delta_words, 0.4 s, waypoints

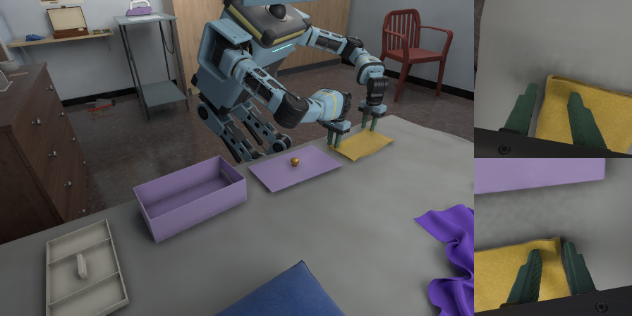R 395 642 1062, 0 100 -1, -55 1 84, 27. L 599 635 1192, -1 100 -1, 54 0 -84, 36. Base. Camera 1220, -3 55 84, 100 6 0

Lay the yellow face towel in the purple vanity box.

R up 3 tipaway 0 open 13 L up 2 away 1 tipaway 0 open 4 B500500500
